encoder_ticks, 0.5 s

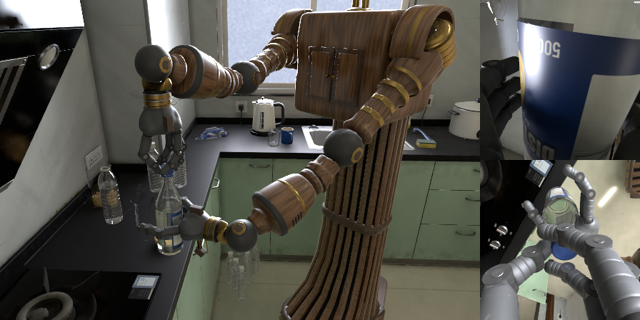R joints 70 -17 37 -6 -108 -161, 728 -47 396, 0 0 -100, -100 9 0, 24, tips 0 -17 145, 23 -13 139, 0 26 148, -23 -13 139. L joints 43 -10 24 -82 56 -28, 741 -87 245, 46 -89 0, 89 46 0, 86, tips 0 56 145, 23 -48 146, 0 -48 146, -23 -48 146. Torso joints 930. Camera 1057 613 714, -60 -70 -39, -76 65 -1
2843,1855,2474,1980,819,219,24,0,-17,145,23,-13,139,0,26,148,-23,-13,139,2539,1937,2316,1120,2688,1734,86,0,56,145,23,-48,146,0,-48,146,-23,-48,146,930

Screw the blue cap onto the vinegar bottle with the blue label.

2841,1853,2483,1978,813,219,10,0,5,135,23,-12,139,0,-12,131,-23,-12,139,2537,1937,2321,1119,2688,1736,69,0,48,145,23,-38,146,0,-38,146,-23,-38,146,930
